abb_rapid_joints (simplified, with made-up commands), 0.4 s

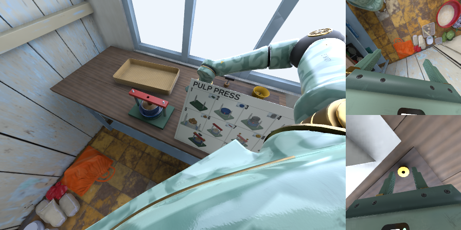R joints 95 63 -116 103 -119 73 -76, 447 -359 36, -1 0 -100, 99 14 -1, 44. L joints 104 3 70 104 29 137 18, 326 553 330, 0 0 -100, 0 100 0, 110. Torso joints 276. Base. Head -28 58. Camera 153 -32 556, 47 -25 -85, -47 -88 0
T_ROB_R: MoveAbsJ [94.9,63.0,-115.7,102.6,-119.4,72.5,-75.8], v10, fine, tool0;
T_ROB_R: g_MoveTo 43.8;
T_ROB_L: MoveAbsJ [104.3,3.2,70.5,104.3,28.7,137.3,18.3], v10, fine, tool0;
T_ROB_L: g_MoveTo 110.0;
Set_torso [276.1];
Set_base [0.0,0.0,0.0];
Set_head [-28.1,58.0];

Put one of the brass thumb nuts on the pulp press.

T_ROB_R: MoveAbsJ [94.4,61.8,-117.6,101.2,-118.6,69.5,-74.6], v40, fine, tool0;
T_ROB_L: MoveAbsJ [104.2,3.2,70.5,104.4,28.7,137.3,18.3], v10, fine, tool0;
Set_head [-27.9,58.0];
